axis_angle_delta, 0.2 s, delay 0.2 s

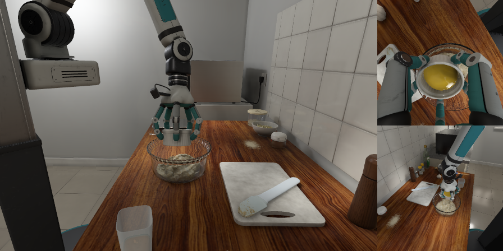R 268 -384 139, -21 -20 -96, 67 68 -29, 79, tips 0 -48 146, 46 -15 146, 28 39 146, -28 38 146, -45 -15 146. Camera -121 -827 358, 67 68 -30, 71 -70 1

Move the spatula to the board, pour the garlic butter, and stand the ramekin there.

position: 1.0 0.1 -0.5; rotation: -0.72 0.69 -0.01 13.0; gripper: 6.5; thumb: 0.0 2.6 -0.9; index: -3.6 1.1 -1.5; middle: -2.0 -3.1 -1.4; ring: 2.1 -2.9 -1.4; little: 3.4 1.1 -1.4
